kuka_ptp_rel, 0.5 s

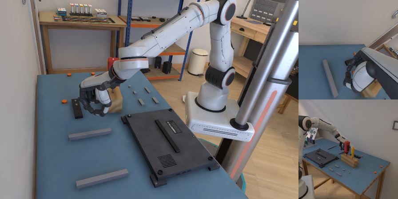R joints -47 23 92 -61 68 72, 580 384 855, 1 0 -100, 92 -38 1, 0, tips 25 55 155, 26 78 157, 9 64 89, -15 60 80, -31 59 72. Torso joints 356. Base. Camera 361 1015 1345, 3 -85 -52, -99 -11 13

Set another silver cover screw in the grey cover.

PTP_REL {A1 -11.49, A2 -2.28, A3 1.39, A4 -1.31, A5 6.48, A6 3.16}
